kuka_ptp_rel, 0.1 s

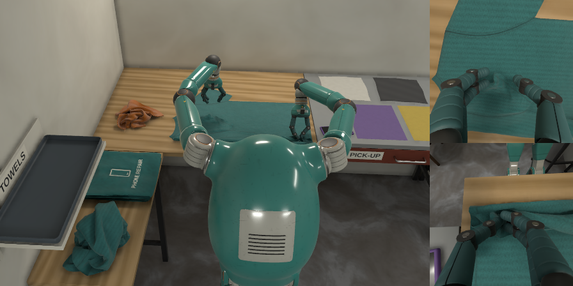R joints 106 48 -81 60 114 -109 -54, 516 -203 836, -57 1 -82, 1 100 0, 0, tips 0 -7 145, 12 7 147, -12 9 146. L joints 110 45 -65 48 -99 88 -63, 714 217 896, 17 1 -99, 0 -100 -1, 40, tips 0 29 145, 12 -28 147, -12 -29 147. Torso joints 387. Base. Camera -1081 133 2074, 77 3 -63, 4 -100 0

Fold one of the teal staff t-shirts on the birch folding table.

R: PTP_REL {A1 0.09, A2 -0.20, A3 -0.04, A4 -0.33, A5 0.04, A6 -0.29, A7 0.01}
L: PTP_REL {A1 0.42, A2 0.10, A3 0.01, A4 -0.03, A5 0.19, A6 0.71, A7 -0.04}
L: GRIP(40.2)
